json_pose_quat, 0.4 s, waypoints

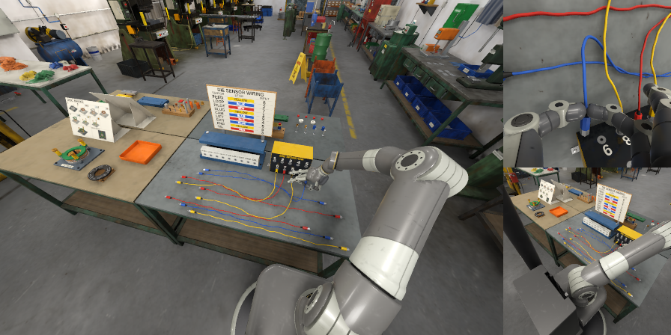R 679 46 66, 8 34 -94, 12 93 34, 0, tips 0 -14 158, 30 94 176, 0 9 159, -30 107 171. Base. Camera 16 180 889, 64 19 -74, 29 -96 0
{"arm": {"position": [0.679, 0.046, 0.066], "rotation": [0.029, 0.066, 0.982, 0.173], "gripper": 0.000, "thumb": [0.000, -0.014, 0.158], "index": [0.030, 0.094, 0.176], "middle": [0.000, 0.009, 0.159], "ring": [-0.030, 0.107, 0.171]}, "base": [0.000, 0.000, 0.000]}

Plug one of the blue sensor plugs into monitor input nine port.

{"arm": {"position": [0.709, 0.077, 0.054], "rotation": [0.017, -0.016, 0.977, 0.212], "thumb": [0.000, -0.005, 0.152], "middle": [0.000, -0.003, 0.152]}}
